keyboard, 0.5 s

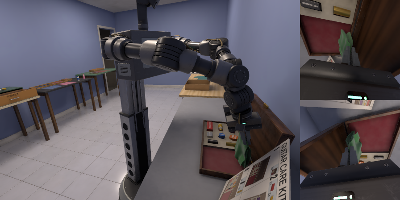R 369 382 540, 30 95 5, -91 27 33, 3. L 405 381 639, 20 95 -23, 90 -27 -33, 4. Base. Camera 546, -2 32 95, 100 6 0

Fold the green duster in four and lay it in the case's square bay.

R> a22 f52 w8 i1 j4 x2 L> a22 f53 w7 i2 j4 z2
